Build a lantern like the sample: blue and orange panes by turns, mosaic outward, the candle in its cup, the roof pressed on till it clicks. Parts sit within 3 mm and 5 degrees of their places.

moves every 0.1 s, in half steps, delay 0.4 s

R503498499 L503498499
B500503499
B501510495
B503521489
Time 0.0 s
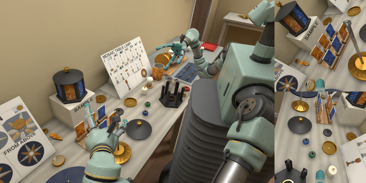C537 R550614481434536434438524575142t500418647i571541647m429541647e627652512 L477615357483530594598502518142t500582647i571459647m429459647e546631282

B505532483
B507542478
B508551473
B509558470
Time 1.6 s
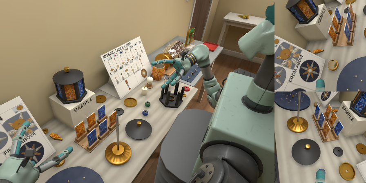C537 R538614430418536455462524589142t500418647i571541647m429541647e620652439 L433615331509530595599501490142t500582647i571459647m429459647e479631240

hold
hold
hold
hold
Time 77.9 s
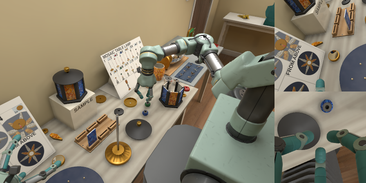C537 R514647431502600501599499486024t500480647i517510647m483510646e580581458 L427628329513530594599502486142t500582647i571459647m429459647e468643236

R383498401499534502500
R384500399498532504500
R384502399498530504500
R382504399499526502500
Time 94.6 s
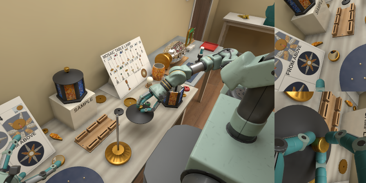C537 R517643421427562471440461569020t500483646i515508645m483511646e628597455 L427628329513530594599502486142t500582647i571459647m429459647e468643236

R580498588502548496500e581532445
R578498587501548498500e572536445
R578498585503550499500
R578496585502548501500
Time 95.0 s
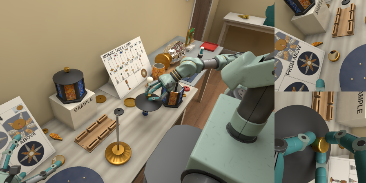C537 R527640434424564486453462580020t500483646i515509645m483511646e644600447 L427627329513530594599502486142t500582647i571459647m429459647e468643236

R579498585503548504500
R581496586503546504500e554526446
R583498587502546505500e547526447
R584498590502542505500e542530449
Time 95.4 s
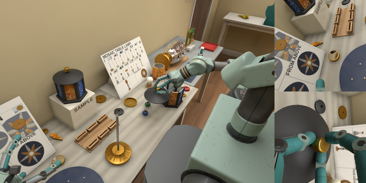C537 R540640449424565507475462589020t500483646i515509645m483511646e656606438 L427627329513530594599502486142t500582647i571459647m429459647e468643236

R586500591502538505500
R578506583502530505500
R563514564502522505500
R541518539
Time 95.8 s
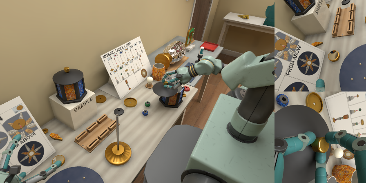C537 R553640463427563526499461592020t500483646i515509645m483511646e664610429 L427627329513530594599502486142t500582647i571459647m429459647e468643236

R522512519
hold
hold
hold
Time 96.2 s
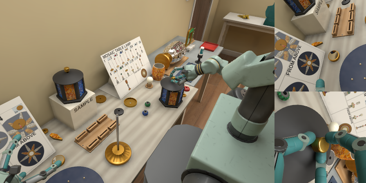C537 R564641476430560538515460590020t500483646i515509645m483511646e669613422 L427627329513530594599502486142t500582647i571459647m429459647e468643236

R500500496
R502504492
R502510492
R501514494
R500516496
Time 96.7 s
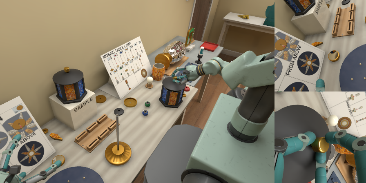C537 R566643478430560540517460590020t500483646i515509645m483511646e669613422 L427627329513530594599502486142t500582647i571459647m429459647e468643236

R501516498
R503516499e497508501
R504516500e498510499
R505518498e499512497
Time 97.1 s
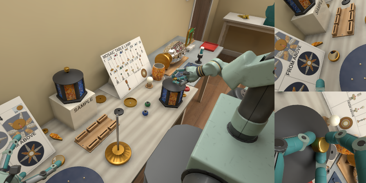C537 R566645477430560540517460590020t500483646i515509645m483511646e669613421 L427627329513530594599502486142t500582647i571459647m429459647e468643236

R508524497
R512532499
R514542498
R516548499
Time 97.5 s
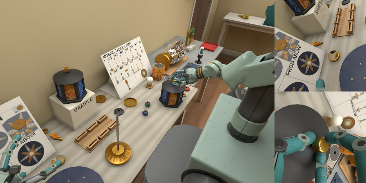C537 R566647477430559540517459590020t500484646i515509646m483511646e669615421 L427627329513530594599502486142t500582647i571459647m429459647e468643236

R518552500i480487488
R519552502
R518548504493502492500
R515536505
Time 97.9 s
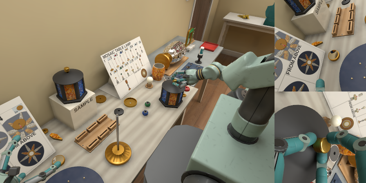C537 R566648477429557541517458589021t500486645i515512646m484514646e670616420 L427628328513530594599502486142t500582647i571459647m429459647e468643236

R511520505
R506510505
R505500504
R503500504
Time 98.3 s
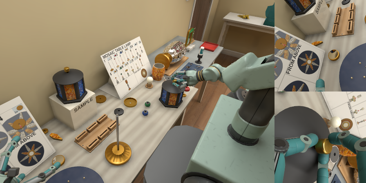C537 R566648476428556541518458589021t500488644i516513646m484516646e670616419 L426628328513530594599502486142t500582647i571459647m429459647e468643237

hold
R504502500
Re496504503
hold
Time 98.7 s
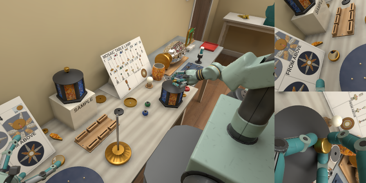C537 R566648477429558540518460590021t500485645i516511646m484513646e670615421 L427628329513530594599502486142t500582647i571459647m429459647e468643237

Rm521486488
hold
hold
R503500499
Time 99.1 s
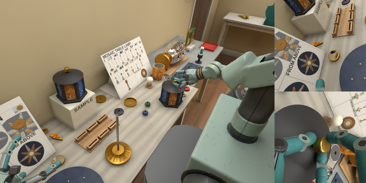C537 R566648477430559540517460590020t500485645i516510645m484513646e669615421 L427627329513530594599502486142t500582647i571459647m429459647e468643236

R501496498
R501494498500502500500
hold
R501494498i481488489
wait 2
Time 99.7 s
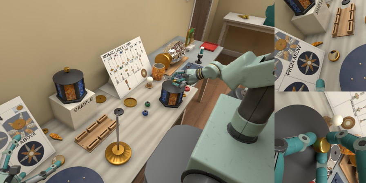C537 R566648477430560540517460590020t500484645i515510645m483513646e669615421 L427627329513530594599502486142t500582647i571459647m429459647e468643236

hold
R501496498t500513494i486492493m517489491
R501498498t500504498i495497498m506496498
R504498497t500499500i501500500m499500500
R506494496t500498500i502501500m498501500
R515488492t500497500i503502500m497502500
R529478485t500496500i503502500m497502500
R551460480t500493500i505503500m495502499e529496456
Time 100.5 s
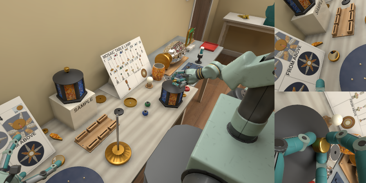C537 R566647477430559541518460590022t500483646i516510646m482513647e669615421 L427627329513530594599502486142t500582647i571459647m429459647e468643236

R575442477t500494500m497500499e538494438
R595428485i503501501m498499500e543490427
R611422494t500498500e538484427
R614422507i502500500e532484436
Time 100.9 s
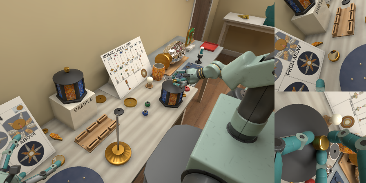C537 R568646476430559541518460590030t500479646i519512646m479515647e672614417 L427627329513530594599502486142t500582647i571459647m429459647e468643236

R607428512i501500500
R585442511
R563458507
R538474504
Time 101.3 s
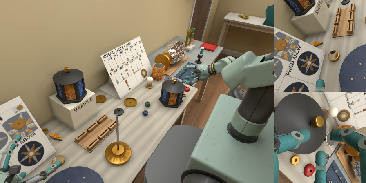C537 R586634474431560541518460590037t500474646i523513647m477514647e679613405 L427627329513530594599502486142t500582647i571459647m429459647e468643236

hold
hold
hold
hold
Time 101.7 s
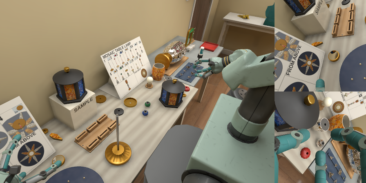C537 R597626476430559540518460590038t500474646i523513647m477514647e681611400 L427627329513530594599502486142t500582647i571459647m429459647e468643236

hold
hold
hold
hold
